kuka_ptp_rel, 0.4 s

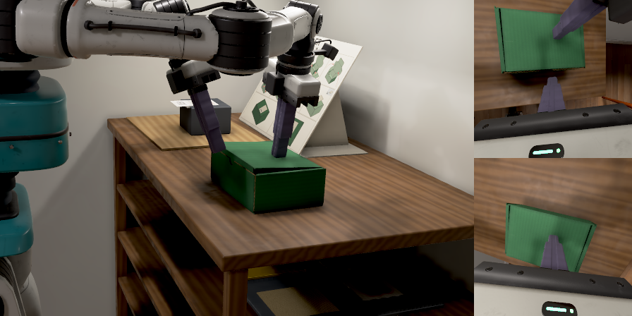R joints 87 25 -86 77 -85 84 -135, 534 -77 94, -2 20 -98, 12 -97 -20, 0. L joints 84 16 -86 113 -113 82 -73, 412 -58 105, 29 -25 -92, 12 -95 30, 0. Torso joints 384. Base. Camera 22 -1213 430, 34 90 -27, 94 -34 3

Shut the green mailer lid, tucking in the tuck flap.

R: PTP_REL {A1 -1.33, A2 0.08, A3 -0.57, A4 -0.06, A5 -0.83, A6 -1.31, A7 -0.32}
L: PTP_REL {A1 0.63, A2 0.59, A3 0.73, A4 1.86, A5 0.91, A6 1.01, A7 1.05}
